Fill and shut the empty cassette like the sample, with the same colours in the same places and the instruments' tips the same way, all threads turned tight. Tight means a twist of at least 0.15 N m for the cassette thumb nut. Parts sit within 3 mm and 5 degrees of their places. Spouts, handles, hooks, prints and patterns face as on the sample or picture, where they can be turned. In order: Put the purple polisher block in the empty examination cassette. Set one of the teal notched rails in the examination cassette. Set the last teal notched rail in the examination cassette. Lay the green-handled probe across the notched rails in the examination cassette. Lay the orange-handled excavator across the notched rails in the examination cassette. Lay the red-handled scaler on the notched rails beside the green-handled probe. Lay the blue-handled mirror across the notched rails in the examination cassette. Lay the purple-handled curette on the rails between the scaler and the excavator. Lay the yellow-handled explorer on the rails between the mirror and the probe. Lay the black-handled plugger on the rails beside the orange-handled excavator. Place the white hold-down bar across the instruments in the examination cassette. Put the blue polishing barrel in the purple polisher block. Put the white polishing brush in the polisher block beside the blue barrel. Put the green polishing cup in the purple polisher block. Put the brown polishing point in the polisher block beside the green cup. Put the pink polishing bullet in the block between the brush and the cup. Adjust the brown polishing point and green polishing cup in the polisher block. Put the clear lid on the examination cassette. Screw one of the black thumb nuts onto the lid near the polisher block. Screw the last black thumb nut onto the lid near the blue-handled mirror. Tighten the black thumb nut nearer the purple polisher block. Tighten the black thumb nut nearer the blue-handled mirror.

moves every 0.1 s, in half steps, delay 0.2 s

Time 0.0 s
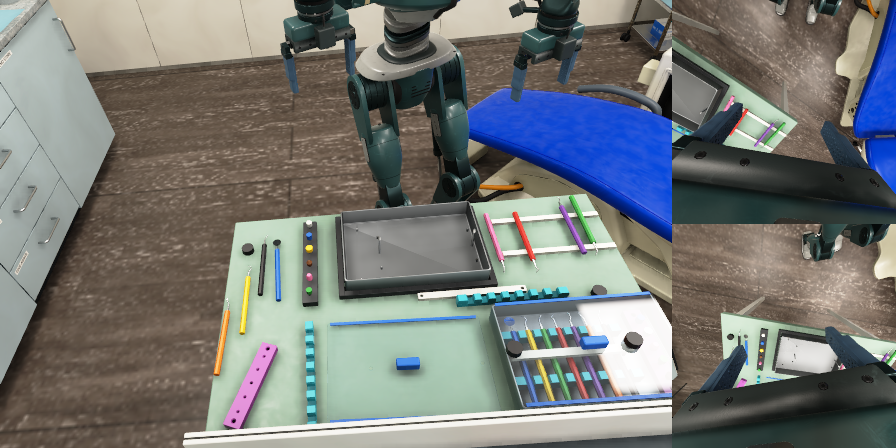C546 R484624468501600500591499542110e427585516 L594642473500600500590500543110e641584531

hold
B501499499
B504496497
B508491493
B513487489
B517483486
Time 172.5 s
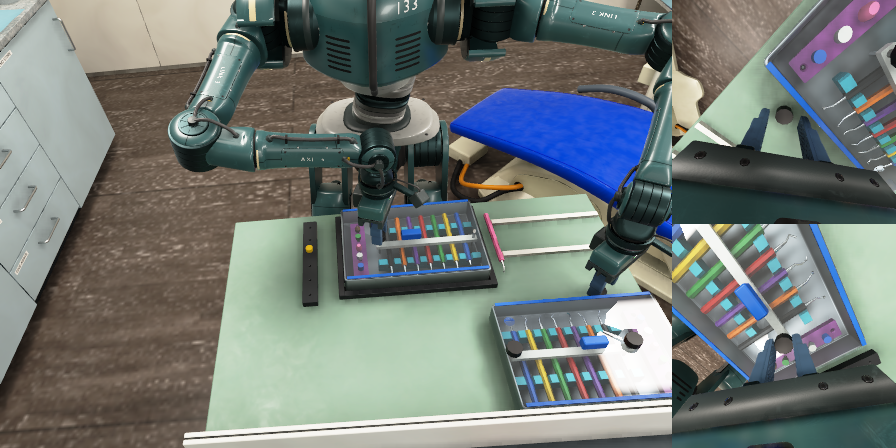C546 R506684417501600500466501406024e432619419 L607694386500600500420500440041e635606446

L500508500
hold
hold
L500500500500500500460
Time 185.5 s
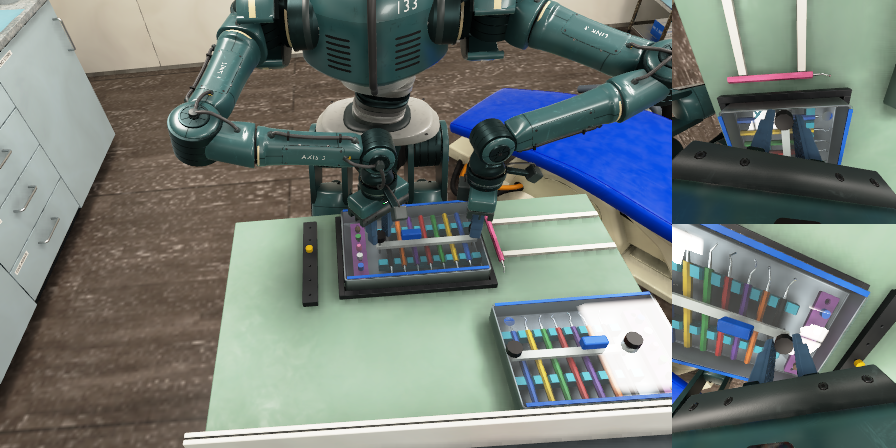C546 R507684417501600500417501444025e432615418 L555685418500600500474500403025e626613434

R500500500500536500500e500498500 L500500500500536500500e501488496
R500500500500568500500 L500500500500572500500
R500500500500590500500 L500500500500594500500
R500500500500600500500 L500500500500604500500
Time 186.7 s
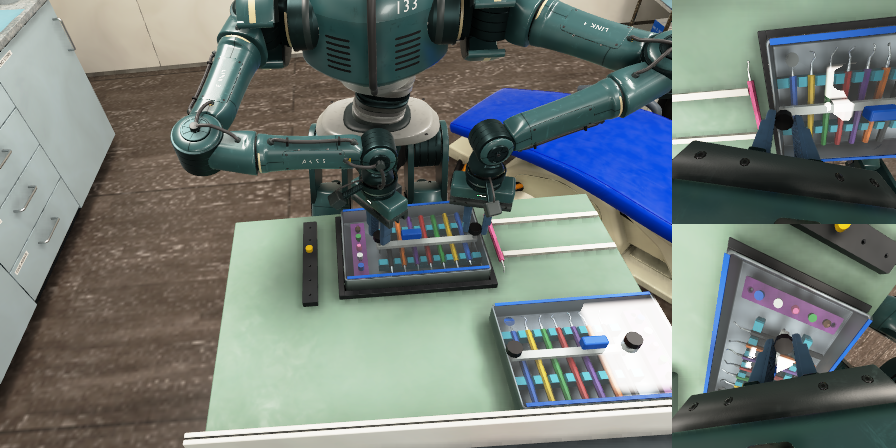C546 R506684417500600500449500586024e432622419 L555685418500600500407500538024e625608432

R500500500500608500500 L503500500502610501500
R500500500500606500500e498520506 L503500500500610500500e498486496
R500500500500606500500 L503500500500610500500
R500500500500606500500 L503500500500610500500
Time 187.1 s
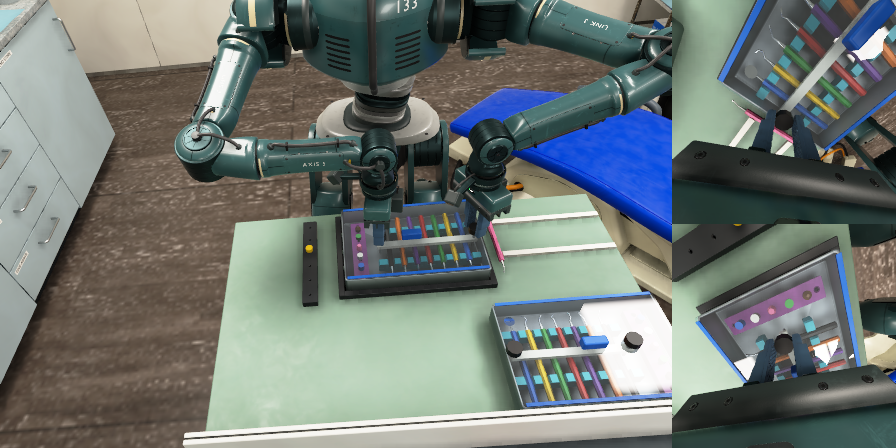C546 R506684417500600501526499597024e432628421 L555685418500600500465500594024e624606431

R500500500500606500500 L504500498500610500500e498486496
R500500500500606500500 L504500498500610500500
R498500499500606500500 L504500498500610500500
R498500499500606500500e500524510 L502500497500610500500e494486495
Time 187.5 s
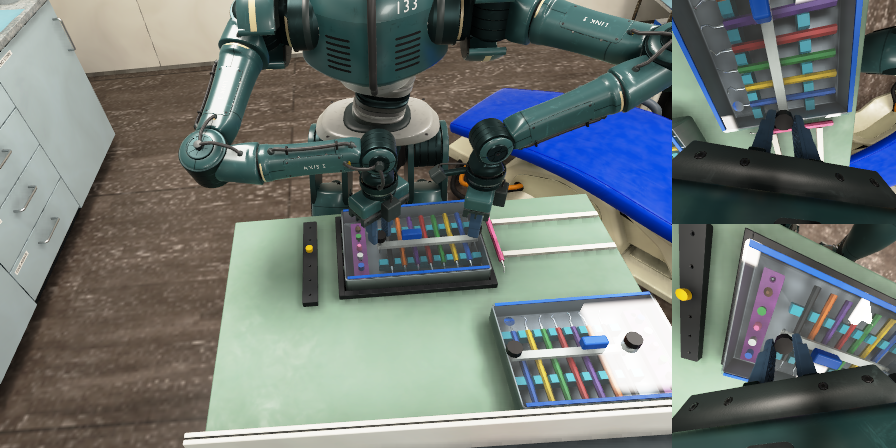C546 R507684417500600501587500549024e432633423 L555685419500600500545500589024e624603430

R498500499500606500500 L502500497498610499500
R498500499500606500500 L502500497498610499500
R498500499500606500500 L501500498500610500500
R498500499500604500500e503526515 L501500498500608500500e494482495
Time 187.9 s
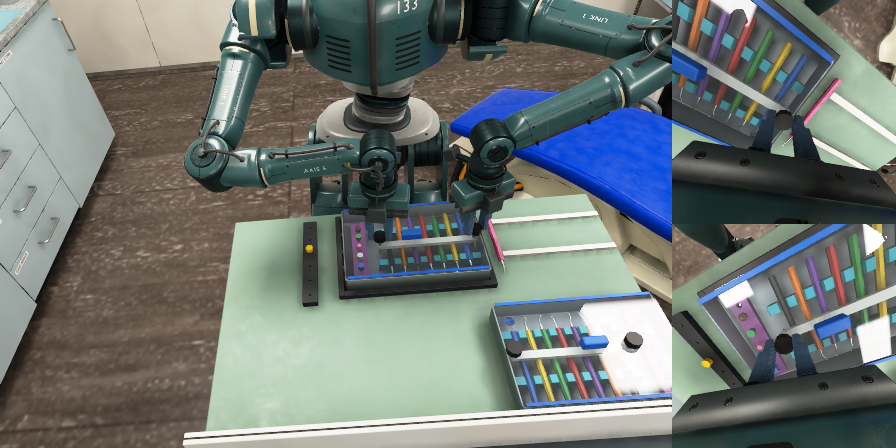C546 R507685417500600501596500472024e432638426 L555685419500600500596500527024e623600429

R498500499500598500500 L501500498500610500500
R498500499500584500500 L501500498500608500500
R499500502500550500500 L501500498500600500500
L500500500500586500500e494484495
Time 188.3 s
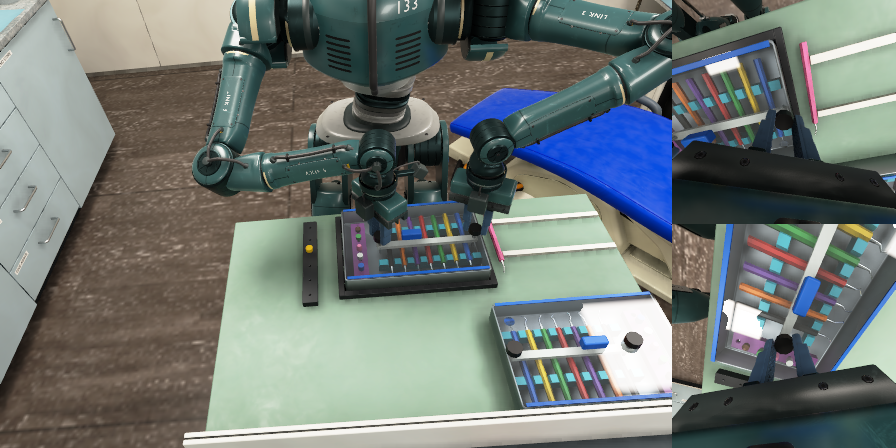C546 R507685417501600501550500413024e434645429 L555685419500600500585500448024e622597428

R499500502500502500500 L500500500500552500500
L500500500500520500500
hold
hold
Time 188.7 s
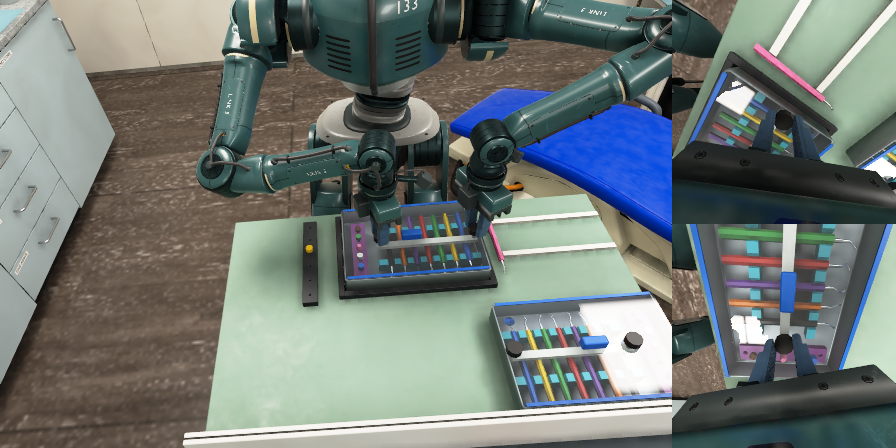C546 R507685417501600501529501404024e434647430 L555685419500600500541500409024e620595428

R499500502500498500510 L500500500500498500510
R499500502500498500508 L500500500500498500508
L500500500500500500500
hold
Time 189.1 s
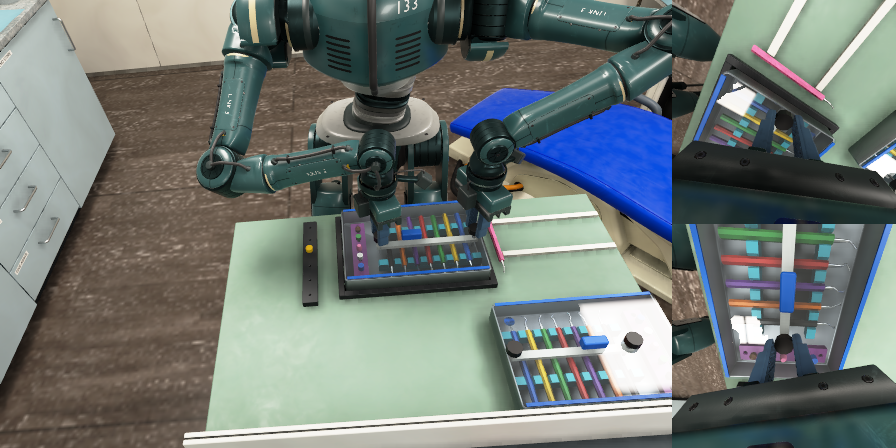C546 R506685417501600501529501404026e434647431 L555685419500600500539500408026e620595428

R501500498500494500500 L500500500500494500500
R500500500500464500500 L500500500500462500500
R500500500500432500500 L500500500500428500500
R500500500500410500500e492468481 L500500500500406500500
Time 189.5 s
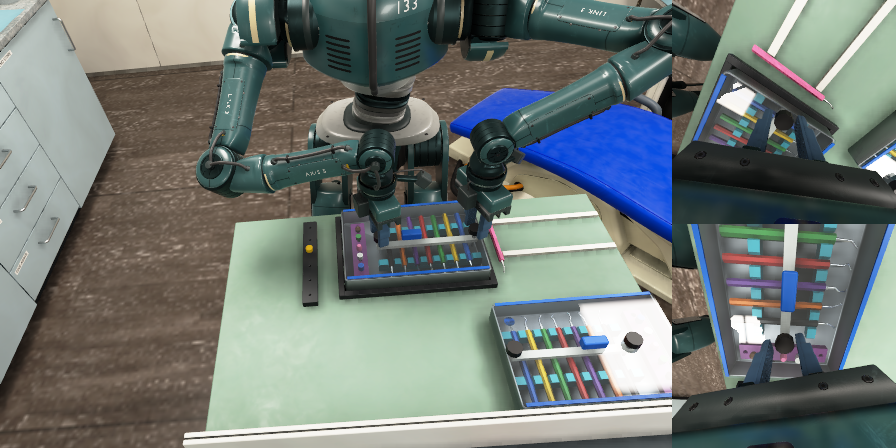C546 R506685417501600501531501405032e434647430 L555685419500600500541500409032e620595428

R500500500500398500500 L500500500500396500500
R500500500500394500500 L498500499498390499500
R500498500500394500500 L500500500498388499500e502510501
R500500500500394500500 L500500500500390500500
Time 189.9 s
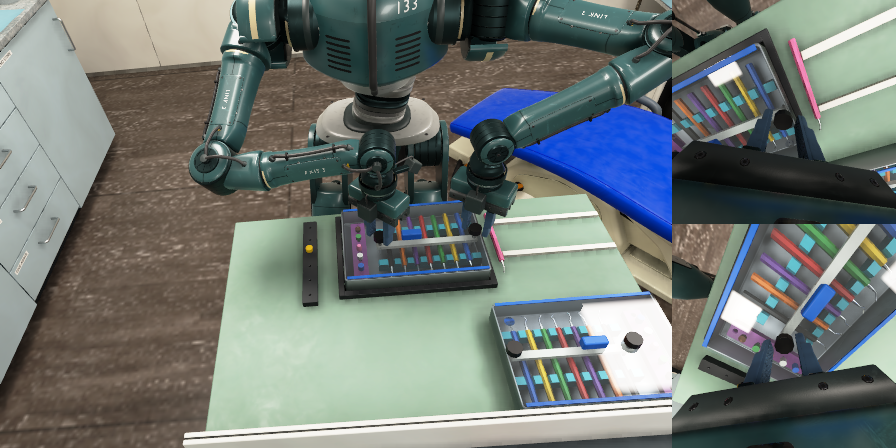C546 R506685417501600501581500441032e433641427 L555685418500600500588500452032e622598429

R500500500500394500500 L499500502499390502500
R500500500500394500500 L502500501500390500500e506508505
R500500500500394500500 L500500500500390500500
R498500499500394500500 L498500499500390500500
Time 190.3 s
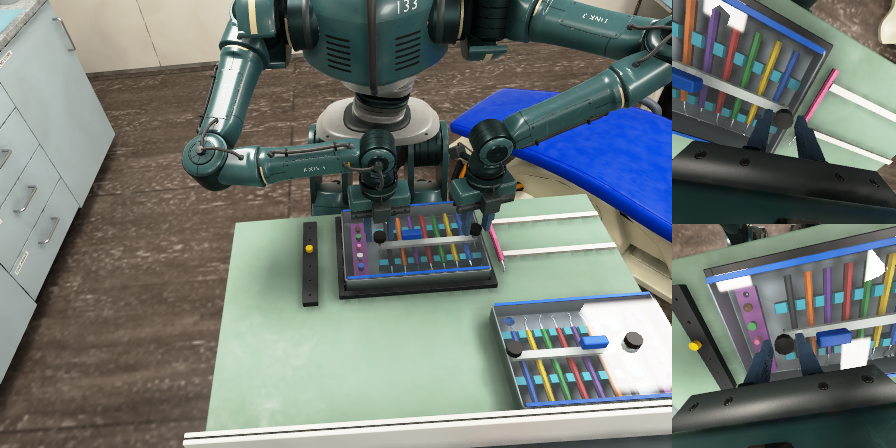C546 R506685417500600501599500517032e432635424 L555685418500600500595500533032e623601429

R498500499500394500500 L500500500500390500500
R500500500500394500500 L502500501500390500500e504510505
R500500500500394500500 L500502500500388500500
R501498498500394500500 L498500499500390500500
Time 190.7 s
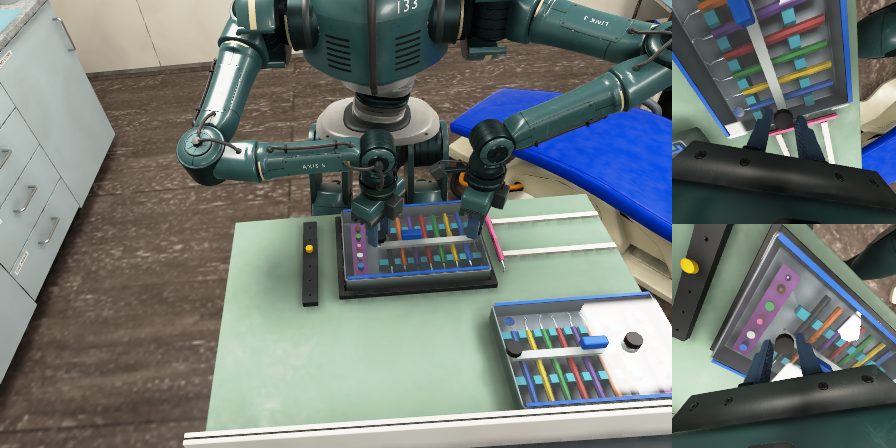C546 R506685417500600501557499582032e431630422 L555685418500600500540500592032e624604430

R500500500500394500500 L500500500500390500500e502510504
R502500501500394500500 L500500500498390499500
R500500500500394500500 L500500500498388499500
R500500500500394500500 L500500500500388500500e504512505
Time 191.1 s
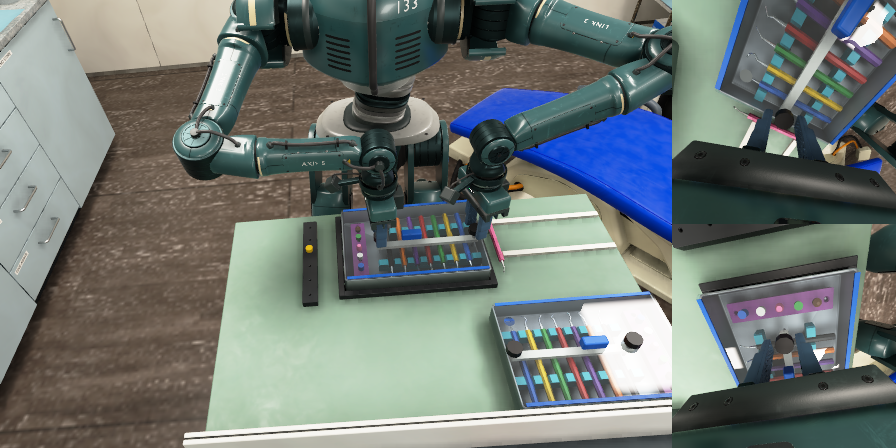C546 R506685417500600500481500598032e431625420 L555685418500600501459499591032e624606431

R500500500500394500500 L502500501500390500500
R500500500500394500500 L500500500500390500500e500508503
R501498498500394500500 L499500502500390500500
R500498500500394500500e505476494 L500500500500390500500
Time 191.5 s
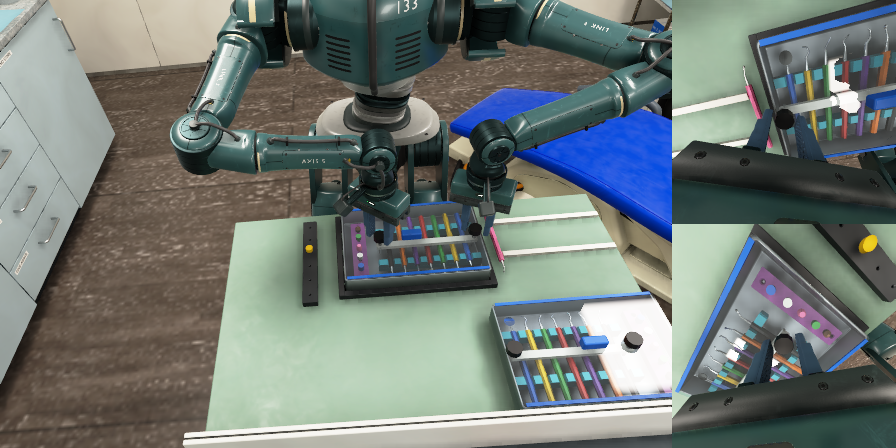C546 R507685417500600500416500555032e432620419 L555685418500600500405500531032e625608432

R500500500500396500500 L500500500500390500500
R502500501500402500500 L500500500500388500500e500508503
R500500500500416500500 L500500500500390500500
R500500500500450500500 L500500500500398500500
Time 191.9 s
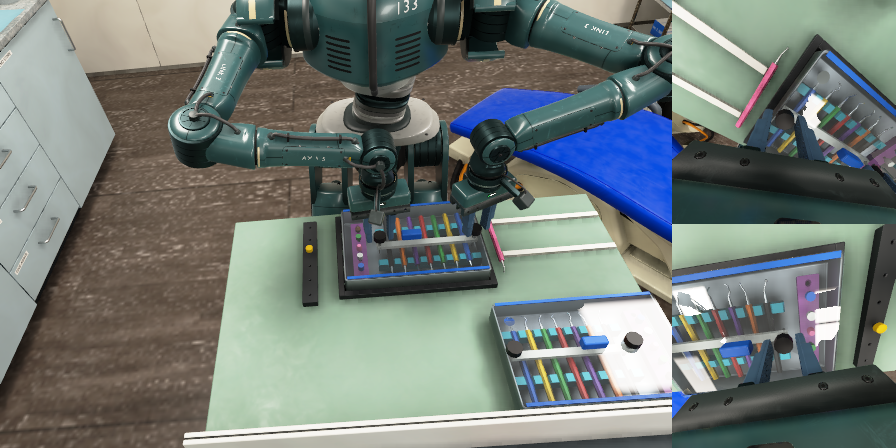C546 R507684417500600500402500479032e433616418 L555685418500600500413500451032e626611434

L500500500500414500500
R500500500500498500500 L500500500500448500500
hold
hold
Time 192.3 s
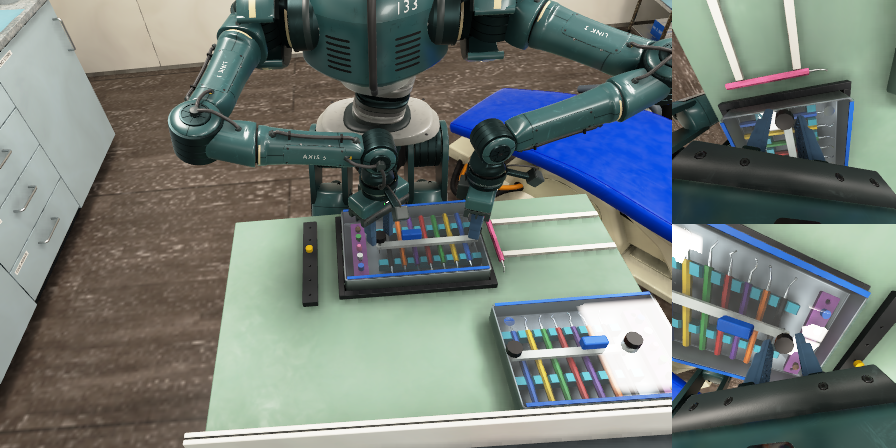C546 R507684417500600500418500442032e433614417 L555685418500600500470500405032e626613434

hold
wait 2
L500500497
R500500500500500500468 L500500497500500500468
L500500500
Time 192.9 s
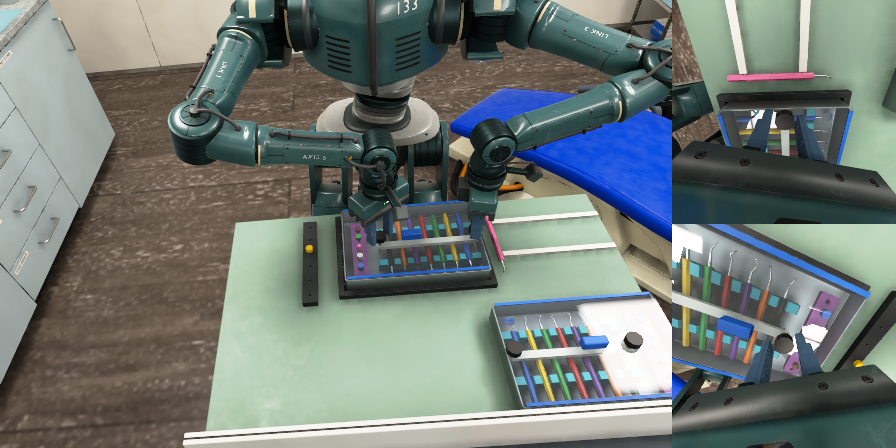C546 R507684417500600500418501442032e433614417 L555685418500600500477500403032e626613435

hold
hold
R500500500500506500500 L500500500500506500500
R500500500500536500500 L500500500500536500500e498490496
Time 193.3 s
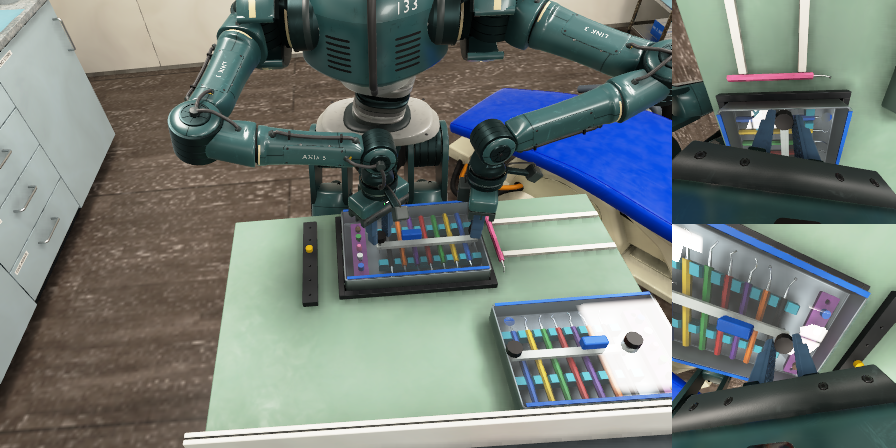C546 R507684417500600500418501442024e433614417 L555685418500600500477500403024e626613435

R500500500500568500500 L500500500500570500500
R500500500500590500500 L500500500500594500500
R500500500500602500500 L499500502500606500500
R500500500500606500500e498514503 L499500502500610500500e498484493
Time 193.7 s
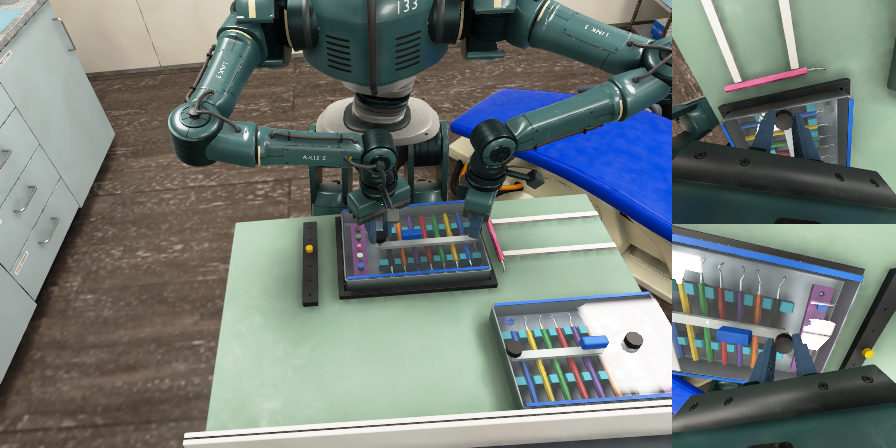C546 R507684417500600500406500466024e433615418 L555685418500600500452500412024e626612434

R500500500500606500500 L500500503500612500500
R500500500500606500500 L500500503500610500500
R500500500500606500500 L500500503500610500500
R500500500500606500500 L502500501500610500500e496486495
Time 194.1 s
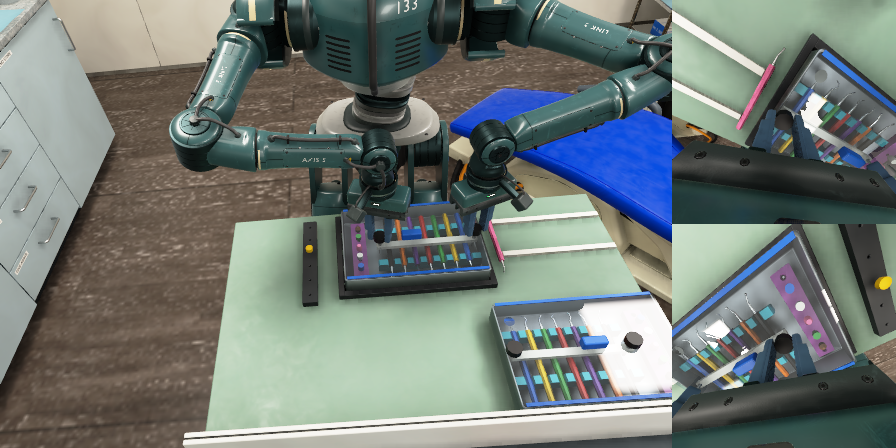C546 R507684417500600500409500541024e432619419 L555685418500600500403500474024e625610433

R500500500500606500500e499516504 L502500501500612500500
R500500500500606500500 L502500501500612500500
R500500500500606500500 L502500501500610500500
R500500500500606500500 L502500501500610500500
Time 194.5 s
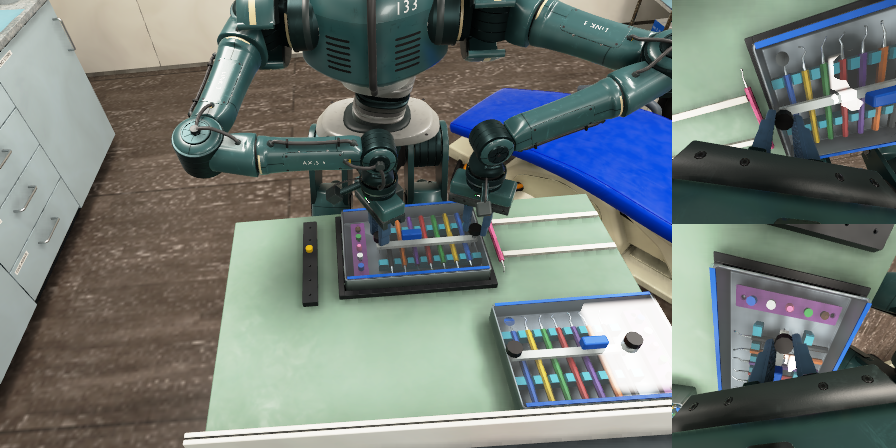C546 R507684417500600501466499594024e432624420 L555685418500600500416500554024e625607432

R500500500500606500500e500520507 L502500501500610500500e498486496
R500500500500606500500 L503500500500610500500
R500500500500608500500 L503500500500612500500
R500500500500608500500 L503500500500612500500e496488495
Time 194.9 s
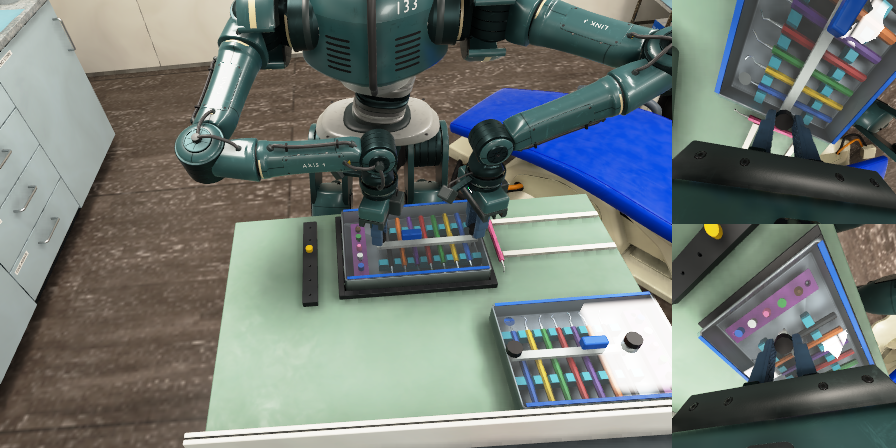C546 R507685417500600501543499590024e432628421 L555685418500600500483500598024e624605431

R500500500500606500500 L503500500500610500500
R500500500500606500500e503522510 L503500500500610500500
R500500500500606500500 L503500500500610500500
R500500500500606500500 L503500500500610500500e497486498
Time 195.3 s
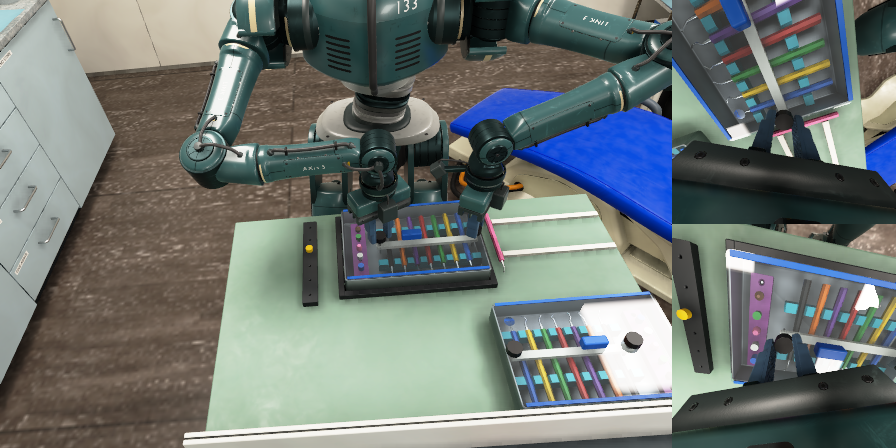C546 R506685417500600501595499531024e432634424 L555685419500600500561500579024e623603430

R500500500500606500500 L501500498500610500500
R500500500500606500500 L501500498500610500500e494484495
R500500500500604500500e505526514 L501500498500612500500
R500500500500596500500 L501500498500612500500
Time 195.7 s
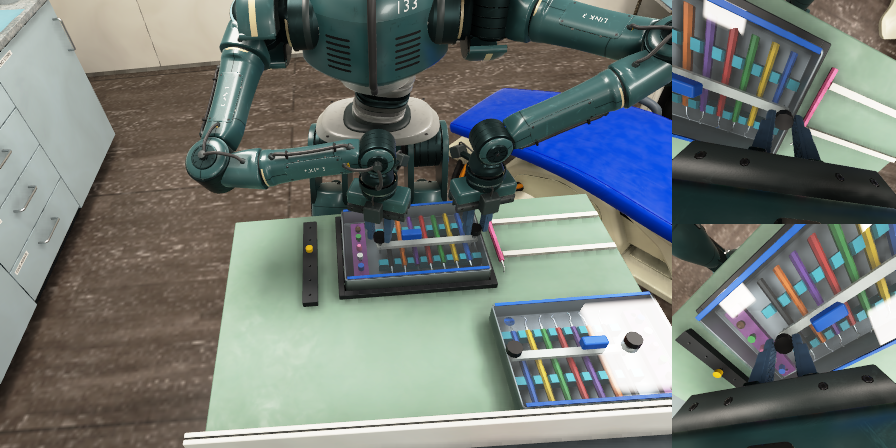C546 R506685417501600501589500454024e432640426 L555685419500600500600500508024e622600429

R500500500500584500500 L501500498500608500500
R500500500500550500500 L501500498500602500500e495484496
R500500500500518500500 L501500498500588500500
L500500500500552500500
